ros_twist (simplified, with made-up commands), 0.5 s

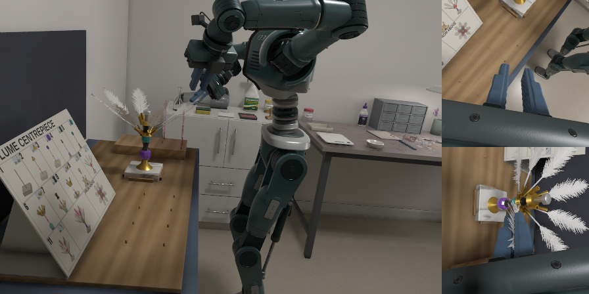R 338 91 291, 62 50 -60, 58 23 78, 1. L 325 490 408, 24 -51 -83, -90 -44 1, 18. Base. Camera 318 1445 548, -7 -95 -30, -99 4 11

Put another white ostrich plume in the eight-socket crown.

right_twist: {linear: {x: 0.005, y: 0.006, z: -0.007}, angular: {x: -0.02, y: 0.00, z: -0.02}}
right_gripper: {position: 0.000}
left_twist: {linear: {x: 0.000, y: 0.000, z: 0.000}, angular: {x: 0.00, y: 0.00, z: 0.00}}
left_gripper: {position: 0.018}
cmd_vel: {linear: {x: 0.000, y: 0.000}, angular: {z: 0.000}}
